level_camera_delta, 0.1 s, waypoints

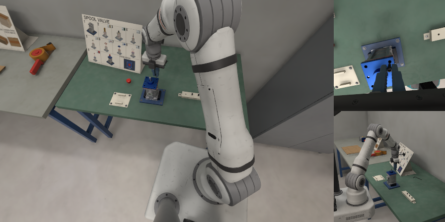R -60 582 544, 0 100 0, 96 -1 -30, 8. Camera 767, 0 88 47, 100 0 0

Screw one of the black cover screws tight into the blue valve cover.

R501506500500501501492
